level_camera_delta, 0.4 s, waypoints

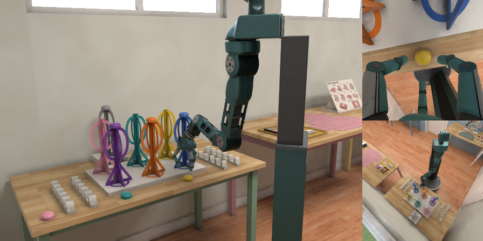R 17 615 1650, 0 100 1, 99 0 -14, 72, tips 0 -44 152, 39 22 152, -39 22 152. Base. Camera 1416, -1 22 98, 100 2 0

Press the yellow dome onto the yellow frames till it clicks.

R504526497500499500501i500500500m499501500 B500500500
